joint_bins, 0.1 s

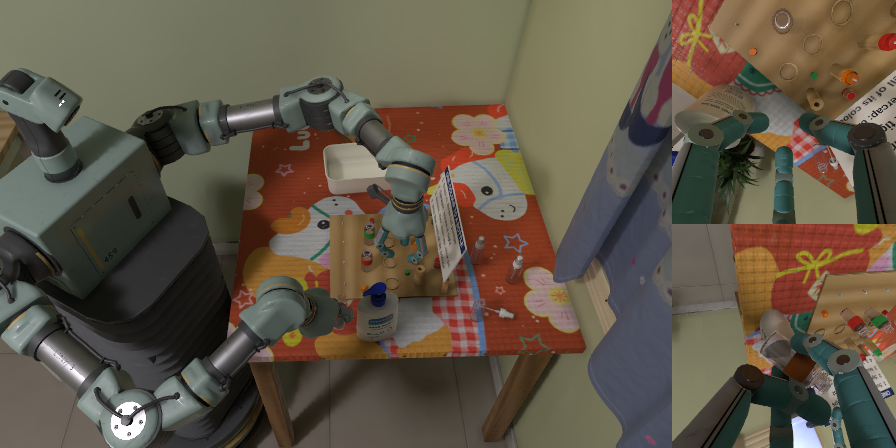R joints 80 13 -72 89 -125 87 134, 542 100 129, 13 50 -85, -9 86 50, 29, tips 0 28 102, 18 5 151, -19 6 152. L joints 103 36 -97 69 -119 115 96, 601 286 177, 0 0 -100, -21 98 0, 33, tips 0 24 147, 21 -12 146, -21 -12 147. Torso joints 250. Base. Camera 836 -369 1102, -33 54 -77, 87 48 -3

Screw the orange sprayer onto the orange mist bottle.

130 128 125 126 134 124 102 26 128 128 128 128 128 128 128 128 128 125 133 126 123 128 123 117 58 128 128 128 128 128 128 128 128 128 128 128 128 128
